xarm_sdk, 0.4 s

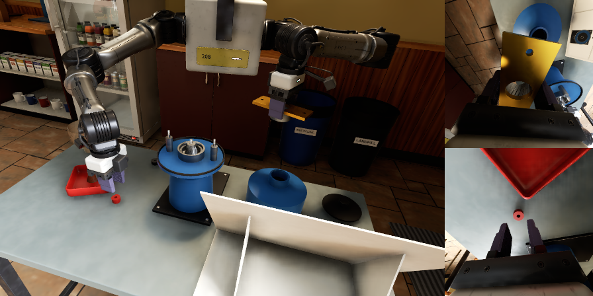R 626 -267 72, 0 1 -100, -96 28 0, 31. L 510 179 275, 0 0 -100, 82 -58 0, 58. Camera 1156 25 552, -84 0 -54, -4 100 6
right.set_servo_cartesian([625.8, -266.8, 72.1, -179.9, 0.4, -106.0])
right.set_gripper_position(284)
left.set_servo_cartesian([510.2, 178.9, 275.1, 180.0, -0.2, 54.7])
left.set_gripper_position(521)

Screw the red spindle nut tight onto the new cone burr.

right.set_servo_cartesian([626.5, -266.8, 55.3, -180.1, 0.1, -106.4])
left.set_servo_cartesian([510.6, 178.9, 276.5, 179.9, -0.2, 54.7])
left.set_gripper_position(424)
